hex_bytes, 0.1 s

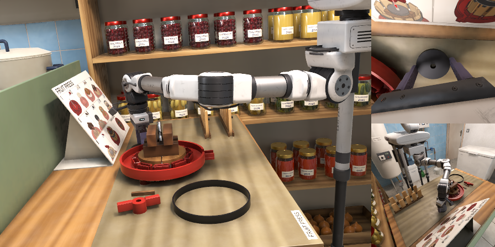R -183 408 1205, 0 100 0, -30 0 95, 79. Base. Camera 432, -2 27 96, 100 8 0

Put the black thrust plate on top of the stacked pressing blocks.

80180079F8008008005F4800800800
